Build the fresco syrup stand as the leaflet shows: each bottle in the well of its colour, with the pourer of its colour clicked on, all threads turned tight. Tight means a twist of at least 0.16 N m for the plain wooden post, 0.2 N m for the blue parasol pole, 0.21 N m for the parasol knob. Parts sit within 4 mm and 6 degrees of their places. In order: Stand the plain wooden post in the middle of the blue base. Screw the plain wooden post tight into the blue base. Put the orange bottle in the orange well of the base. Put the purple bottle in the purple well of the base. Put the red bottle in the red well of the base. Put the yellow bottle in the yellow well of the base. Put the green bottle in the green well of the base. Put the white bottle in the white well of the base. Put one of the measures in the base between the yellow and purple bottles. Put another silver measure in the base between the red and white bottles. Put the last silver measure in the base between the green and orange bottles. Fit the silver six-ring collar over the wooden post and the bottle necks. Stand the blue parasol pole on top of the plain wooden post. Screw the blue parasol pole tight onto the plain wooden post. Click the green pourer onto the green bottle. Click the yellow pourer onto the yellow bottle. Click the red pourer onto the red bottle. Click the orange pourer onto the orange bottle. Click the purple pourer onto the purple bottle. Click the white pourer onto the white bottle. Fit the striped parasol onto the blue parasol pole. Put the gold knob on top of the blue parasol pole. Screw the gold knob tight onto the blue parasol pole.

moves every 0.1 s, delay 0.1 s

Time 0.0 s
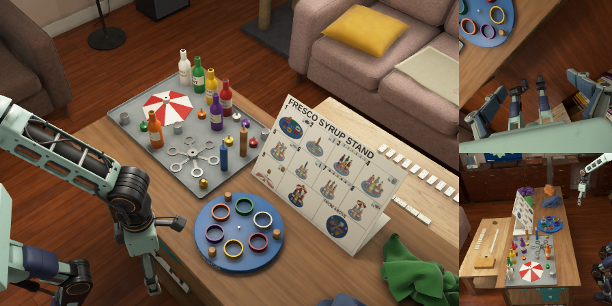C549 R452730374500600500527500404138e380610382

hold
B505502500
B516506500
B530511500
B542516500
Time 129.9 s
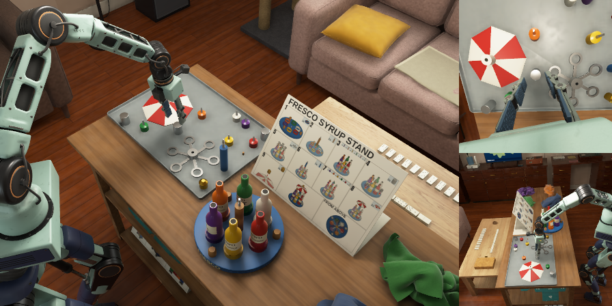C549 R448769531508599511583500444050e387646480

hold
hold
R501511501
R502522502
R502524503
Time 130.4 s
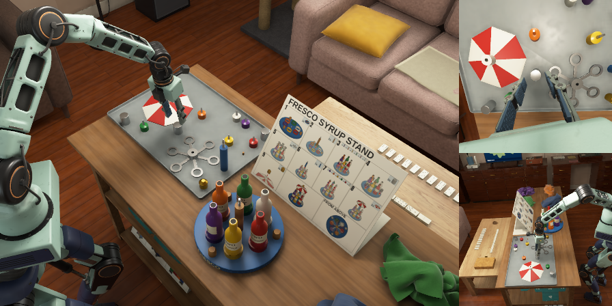C549 R448770532508599512583500445050e388647481

R502520502
R501515502
R501511502
R500505501
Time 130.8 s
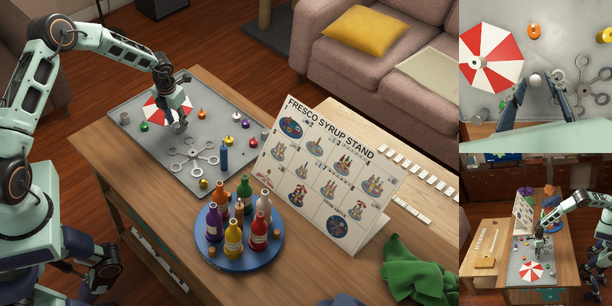C549 R448779533508599511583500445050e391653483

R500501499
hold
R500500500500501500460
R500500500500501500460
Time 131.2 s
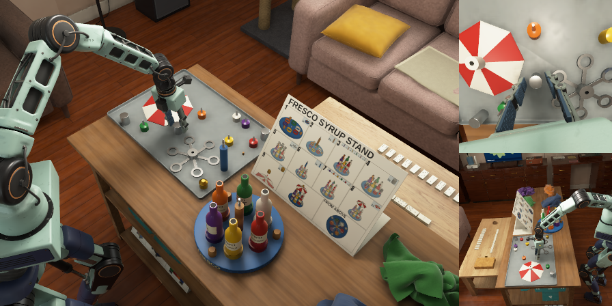C549 R449781533508599512583500445050e391654483

R500500500500500500460
R500500500500500500461
R500500500
hold
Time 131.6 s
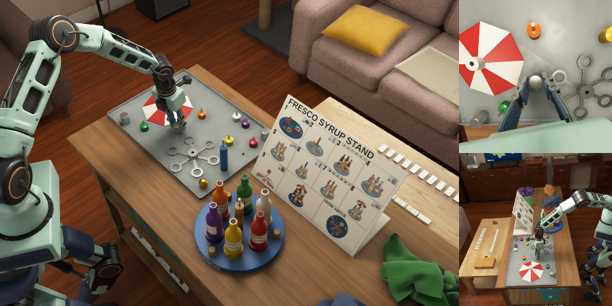C549 R449781533508599512583500444031e391654484

hold
hold
R500489500
R500478498
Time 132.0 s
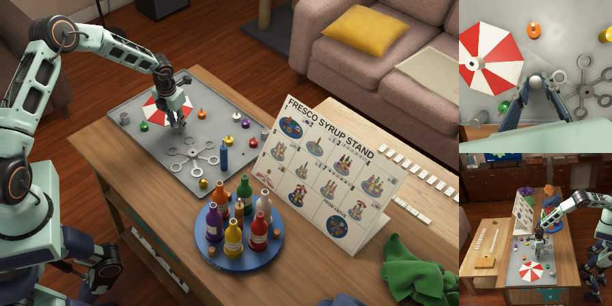C549 R449781533508599512583500444030e391654484

R497469489e491477490
R494469478e489471486
R491478464500501500500e491468481
R489490453e496469479
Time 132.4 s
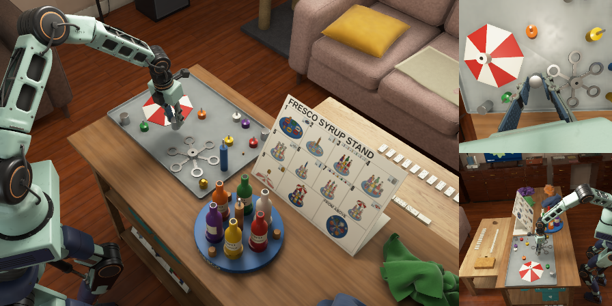C549 R447768526508599512583500444030e387640477

R488497448499501501500e499471477
R489497449499502501500e502475477
R491498447e504477476
R492498447499501500500
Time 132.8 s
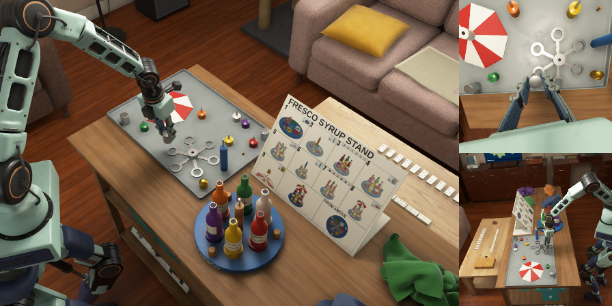C549 R442766503508599512581500442030e388628465

R495499447499502500500
R497499447
R499498447499501501500
R502498447499502501500
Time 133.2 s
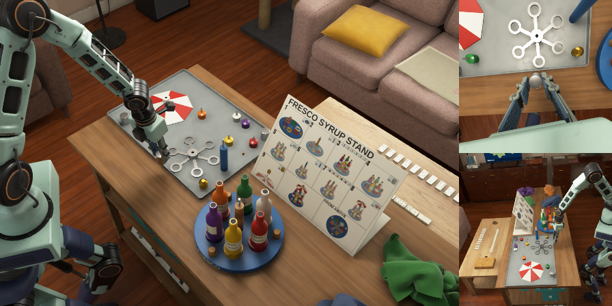C549 R440765480509599512580500440030e394619452

R506498447
R510498448500502500500e516491472
R513498449500502500500
R516498450499502500500
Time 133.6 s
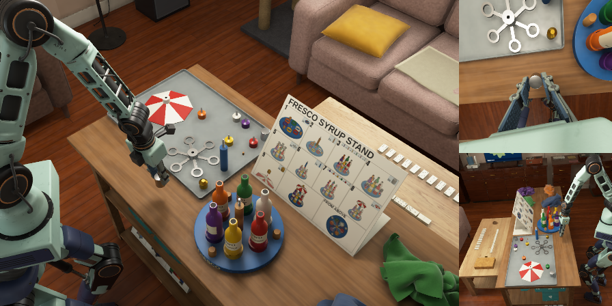C549 R443764459508599512579501438030e400616442

R521498450499502500500
R525498452499502500500
R529498455499502500500
R532498458499502500500
